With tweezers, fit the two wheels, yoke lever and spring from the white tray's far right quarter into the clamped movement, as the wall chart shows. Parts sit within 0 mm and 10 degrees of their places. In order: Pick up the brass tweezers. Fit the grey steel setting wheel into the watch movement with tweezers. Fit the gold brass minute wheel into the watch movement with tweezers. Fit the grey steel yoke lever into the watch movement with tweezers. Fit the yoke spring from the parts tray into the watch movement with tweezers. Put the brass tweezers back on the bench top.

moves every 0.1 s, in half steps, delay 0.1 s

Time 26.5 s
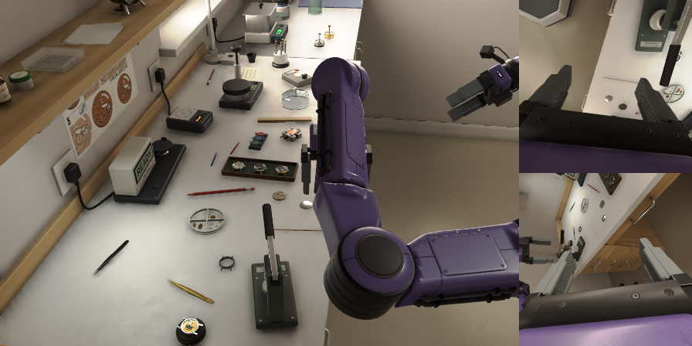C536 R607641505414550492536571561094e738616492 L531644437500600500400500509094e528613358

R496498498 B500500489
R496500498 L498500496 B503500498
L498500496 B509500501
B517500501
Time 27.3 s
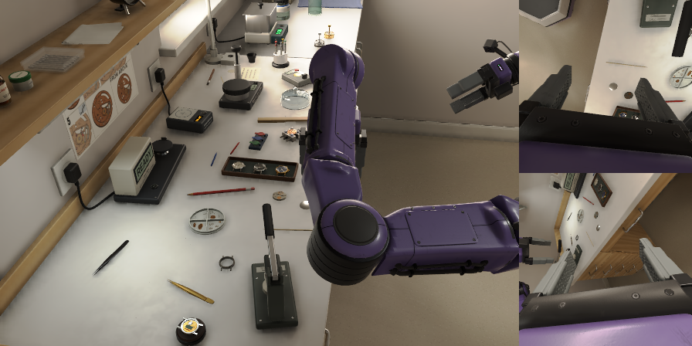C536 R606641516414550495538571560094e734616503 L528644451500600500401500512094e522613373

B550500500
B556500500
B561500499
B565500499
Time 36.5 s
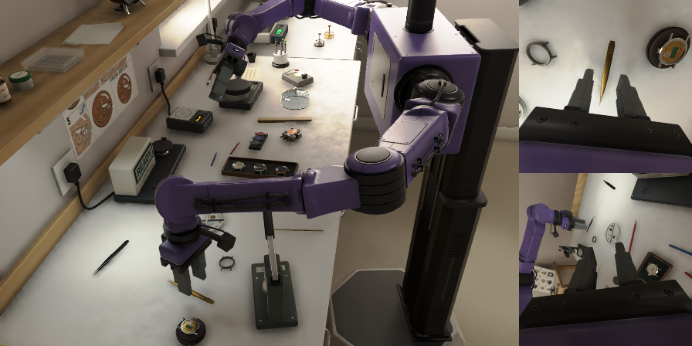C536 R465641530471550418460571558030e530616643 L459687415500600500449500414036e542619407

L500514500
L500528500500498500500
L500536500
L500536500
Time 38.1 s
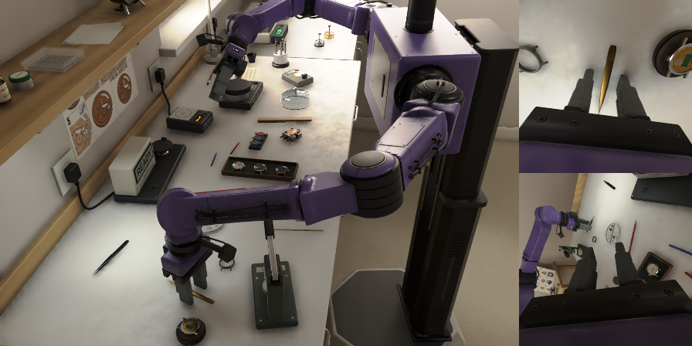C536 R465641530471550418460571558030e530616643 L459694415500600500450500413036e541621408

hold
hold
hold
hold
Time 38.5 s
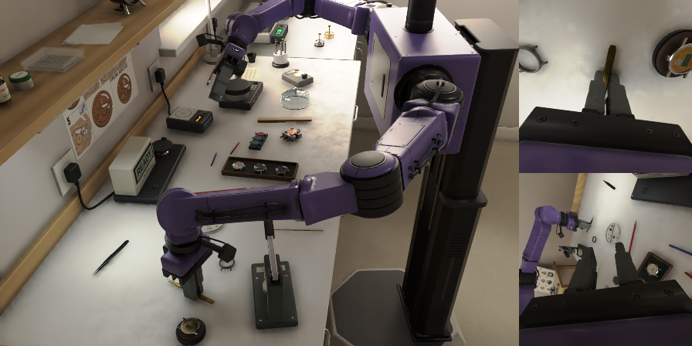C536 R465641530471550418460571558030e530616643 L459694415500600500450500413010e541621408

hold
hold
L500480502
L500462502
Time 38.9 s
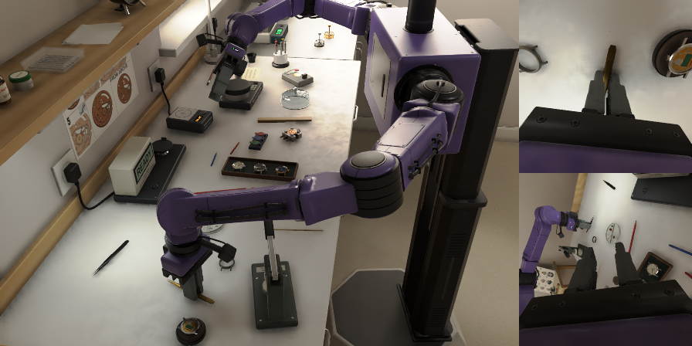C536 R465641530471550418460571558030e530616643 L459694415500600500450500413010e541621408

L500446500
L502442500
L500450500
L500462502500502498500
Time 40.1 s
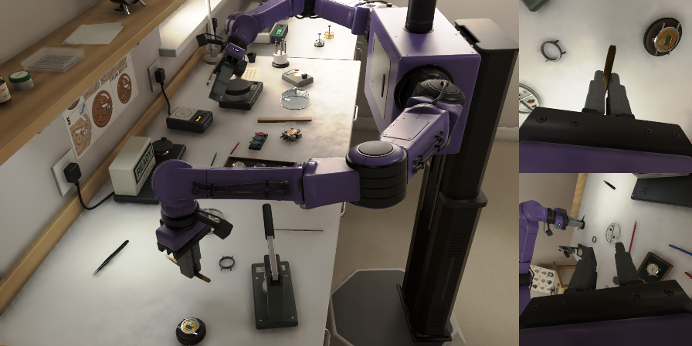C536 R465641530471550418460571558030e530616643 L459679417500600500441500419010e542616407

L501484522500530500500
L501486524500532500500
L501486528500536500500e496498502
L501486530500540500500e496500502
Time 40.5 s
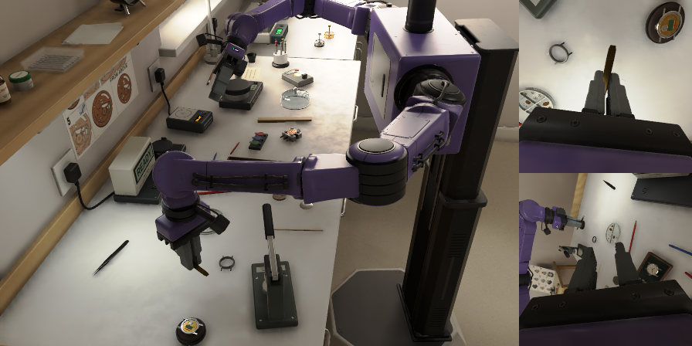C536 R465641530471550418460571558030e530616643 L459677420500600500430500428010e542615408

L501488532500542500500
L501488536500546500500
L502488538500550500500
L502488540500552500500
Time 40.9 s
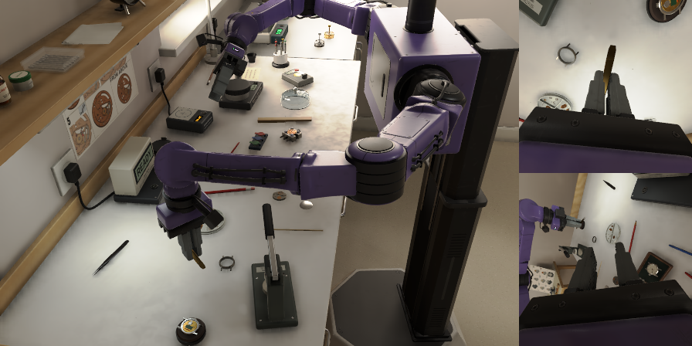C536 R465641530471550418460571558030e530616643 L459675426500600500415500448010e541614408

L502490540500552500500
L502490540500552500500
L501492536500548500500
L501492534500544500500
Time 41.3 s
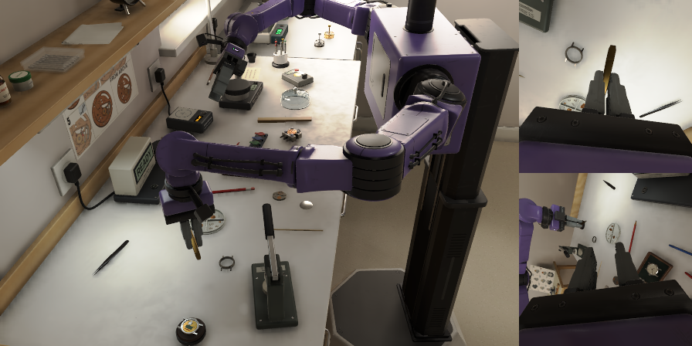C536 R465641530471550418460571558030e530616643 L459674431500600500405500470010e540613409

L501494530500540500500
L503494528500538500500
L503494528500538500500
L501494528500538500500
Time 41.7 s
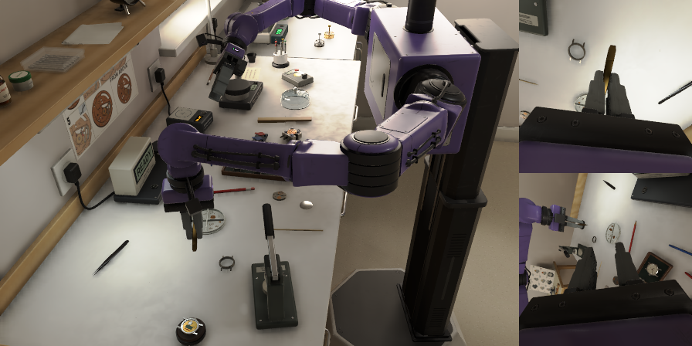C536 R465641530471550418460571558030e530616643 L459672436500600500400500495010e539612410

L501494528500538500500
L501494528500538500500
L501494528500536500500
L501494528500534500500
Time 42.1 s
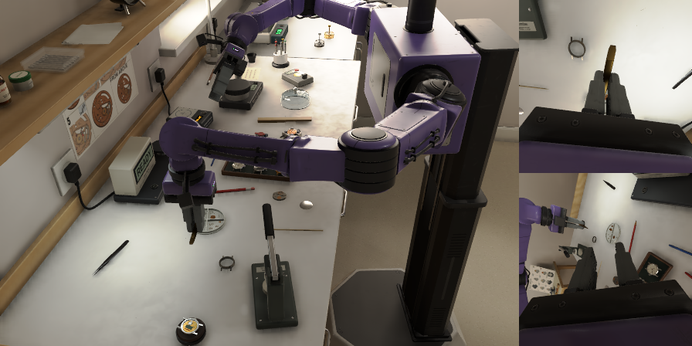C536 R465641530471550418460571558030e530616643 L460672440500600500401500512010e538611411

L501496520500526500500
hold
hold
L500500502
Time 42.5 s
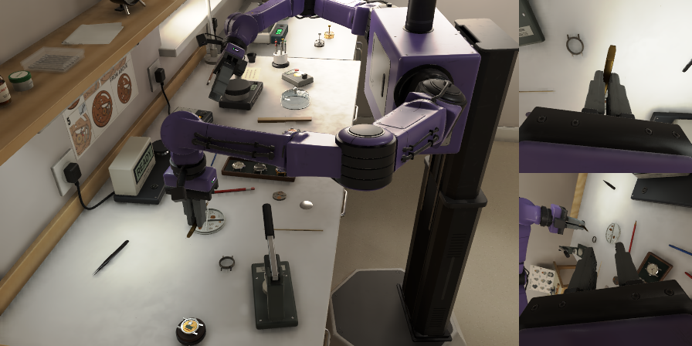C536 R465641530471550418460571558030e530616643 L460671444500600500404500528010e537611411

hold
hold
L500498510500512500500
L501496518500522500500
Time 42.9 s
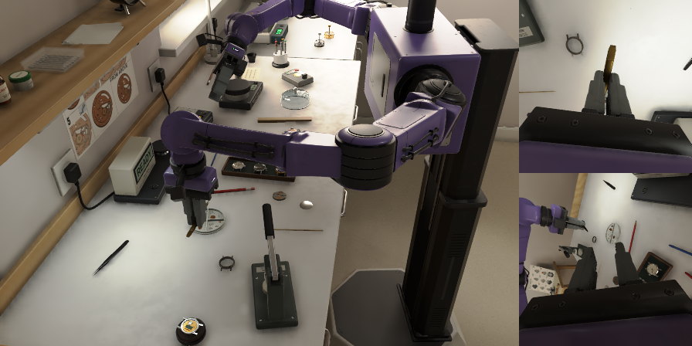C536 R465641530471550418460571558030e530616643 L460671444500600500404500528010e537611412

L501494524500532500500
L501494526500536500500
L501494528500536500500
L501494528500536502500
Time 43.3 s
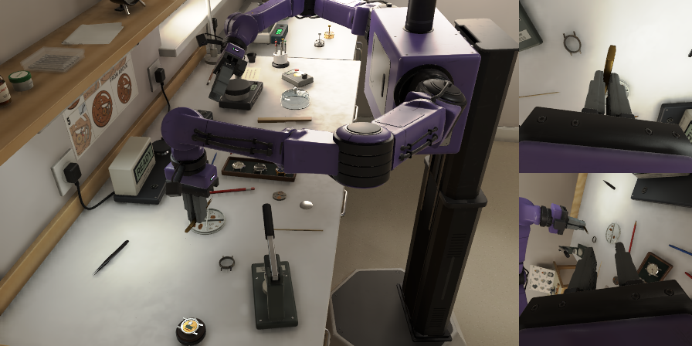C536 R465641530471550418460571558030e530616643 L460670447500600500410500543010e536610413

L501494528500536502500
L501494528500536502500
L501494528498538502500
L501494528498538504500
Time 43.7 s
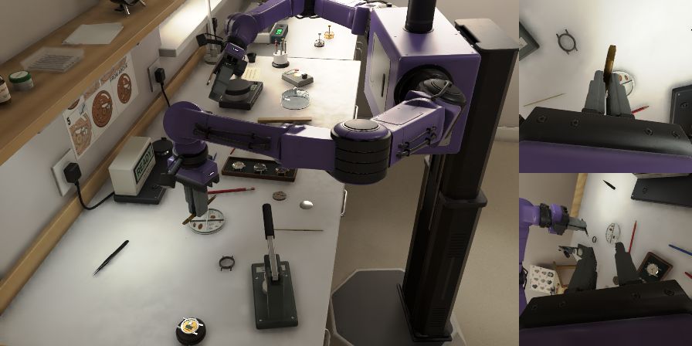C536 R465641530471550418460571558030e530616643 L460669451499600500420499560010e535609414

L501494528498538504500
L501494528498536504500
L499492528498536504500
L499492528498536506500
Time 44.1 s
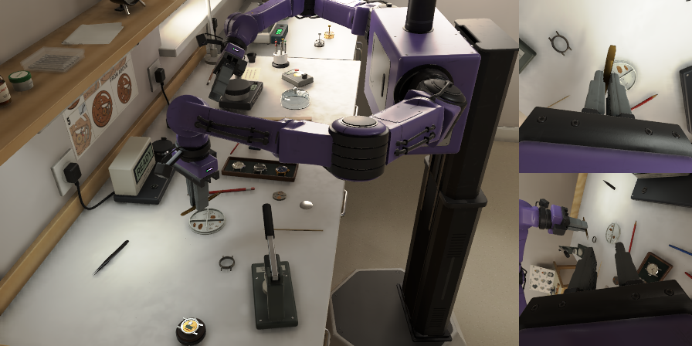C536 R465641530471550418460571558030e530616643 L460669455497600499431498573010e535608414

L499492528498536506500
L499494528498536506500
L499492528498536506500
L499494528498536508500
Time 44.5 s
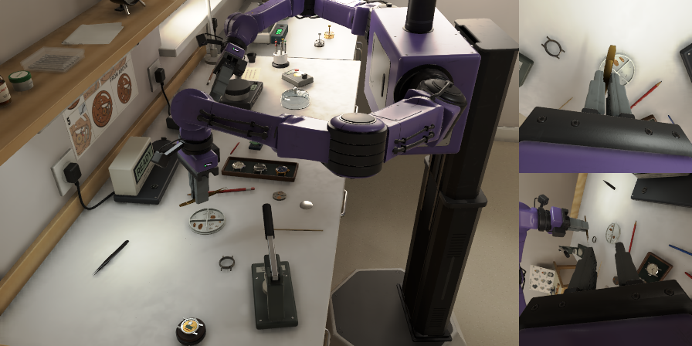C536 R465641530471550418460571558030e530616643 L460668460493600499449498586010e534607415

L499492528498536508500
L499492528496536508500
L499492528496536508500
L499492528496534510500
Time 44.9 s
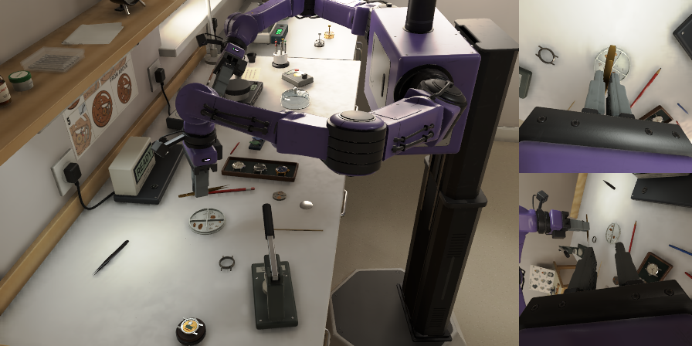C536 R465641530471550418460571558030e530616643 L459667464490599499464497593010e534606416

L499492528498534510500
L499492528498536510500
L499492528498536510500
L499492528498536512500
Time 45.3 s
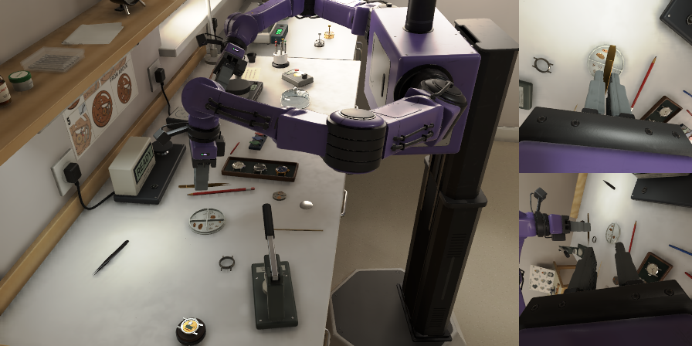C536 R465641530471550418460571558030e530616643 L459665468484599500484497599010e533606416

L499492530496534512500e502508496
L497490528497534514500e500508498
L497492530497534514500e502502498
L497492528499534514500e502500498
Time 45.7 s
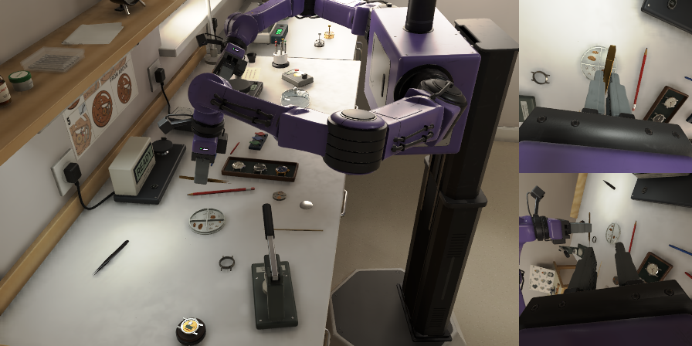C536 R465641530471550418460571558030e530616643 L459664473478597502503498600010e534606416

L497490530499534514500e504500496
L499490528499534514500
L499490528499536514500
L499492528499534514500
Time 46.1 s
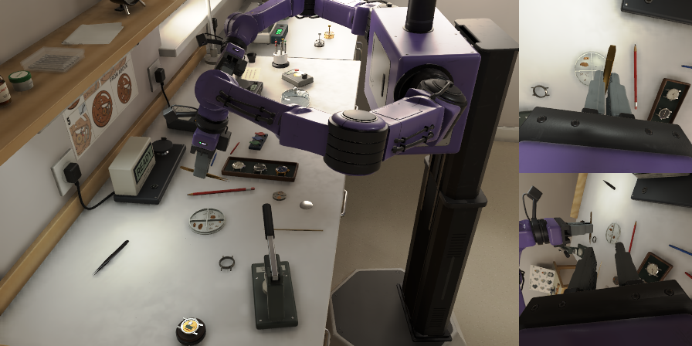C536 R465641530471550418460571558030e530616643 L459663477471596506521500598010e534606415

L499494520498524510500
hold
L500498506500506504500
L500498502
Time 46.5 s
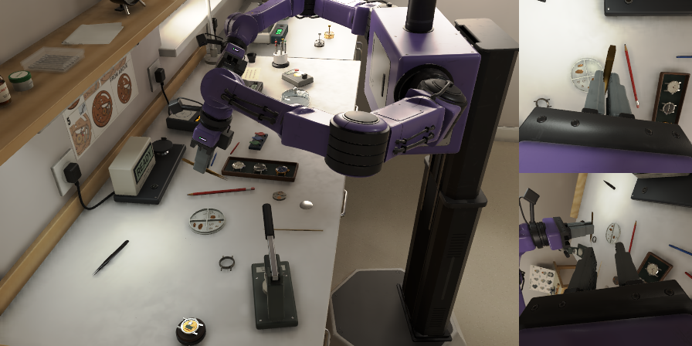C536 R465641530471550418460571558030e530616643 L458662480467594509533503594010e534606415

hold
L500500500500500500500
L500500502500502500500
L500496510498510504500
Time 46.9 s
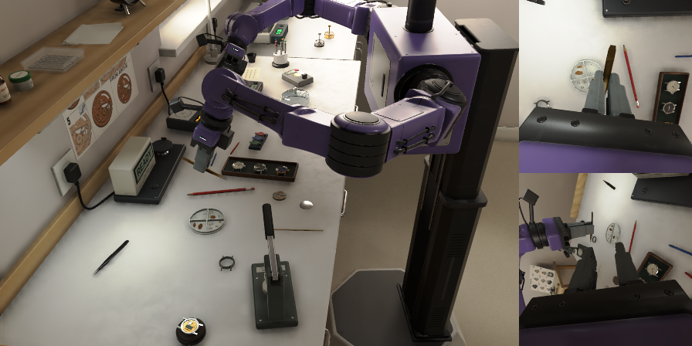C536 R465641530471550418460571558030e530616643 L458662480467594509534503594010e535606415

L499494518498520508500
L499490524499528514500
L499490528499532516500
L499490530499534516500
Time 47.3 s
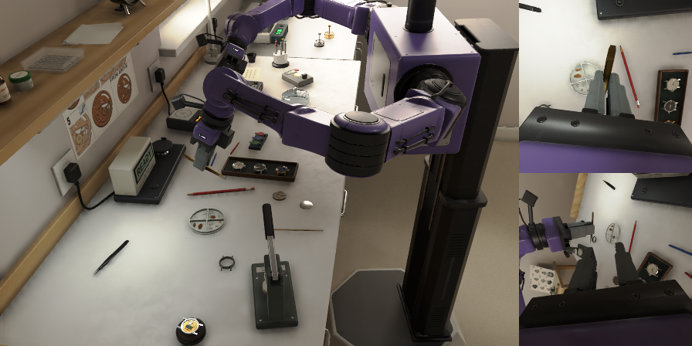C536 R465641530471550418460571558030e530616643 L458661483464592512543505590010e535607414

L499490530499534516500
L499490530499534516500
L499490530499534516500
L499490530499534516500
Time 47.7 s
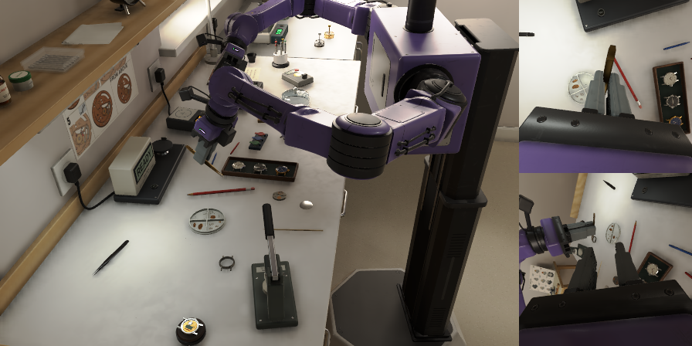C536 R465641530471550418460571558030e530616643 L458659488459589518557510581010e535607414

L499490530499534516500
L499490530499534516500
L499490532499534516500
L501490532499534516500
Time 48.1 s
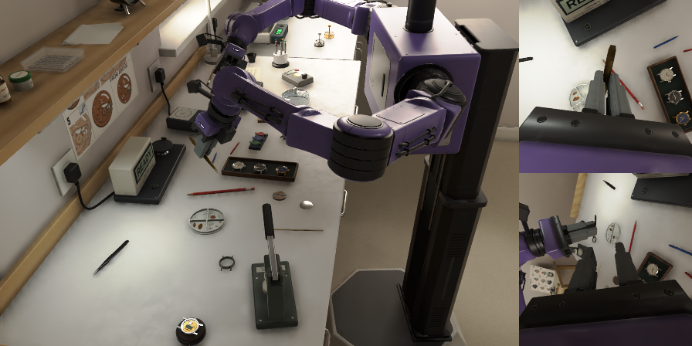C536 R465641530471550418460571558030e530616643 L458658492455586525570516570010e536608413

L501490532497534516500
L501490530497534516500
L501490530499534516500
L501490532499534516500
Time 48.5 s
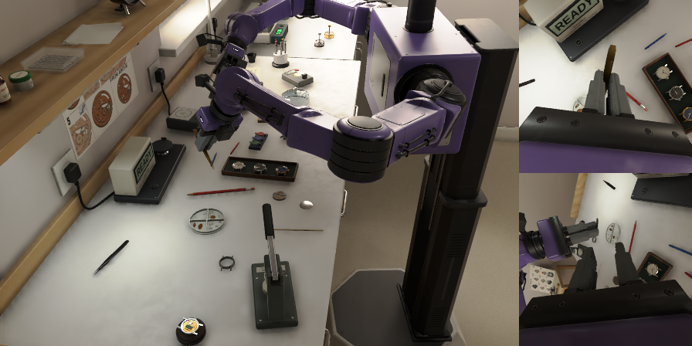C536 R465641530471550418460571558030e530616643 L458657497453582532580524556010e535608413

L501490532499534516500
L501490530499534516500
L501490530499534516500
L501490530499534514500
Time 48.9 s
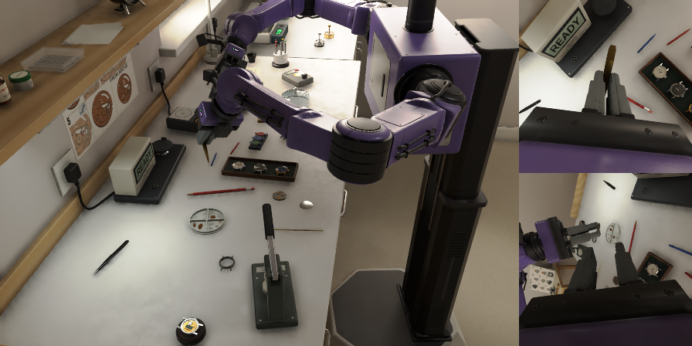C536 R465641530471550418460571558030e530616643 L458655501453579539585530542010e535609413

L501490530499534514500
L501490532499534516500
L503490532499534516500
L503488532499534516500
